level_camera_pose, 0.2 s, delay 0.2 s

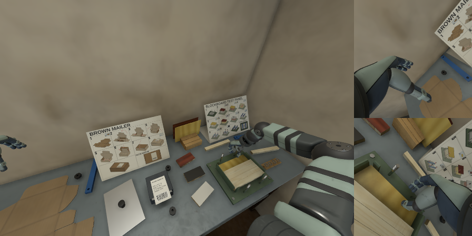R 358 620 450, 11 96 -27, -36 29 89, 34, tips 13 16 105, 20 62 105, 6 62 105, -8 34 55. L -574 357 249, 0 100 0, 38 0 -93, 81, tips 13 10 103, 18 -89 104, 3 -89 105, -11 -90 102. Base. Head -22 37. Camera 715, 0 60 80, 100 0 0
R590655363511596473464529589034t500500500i500500500m500500500r500500500 L356589312500600500538500407081t500500500i500500500m500500500r500500500 B500500500 E500500

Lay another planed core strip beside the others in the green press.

R582660385502600492462509592034
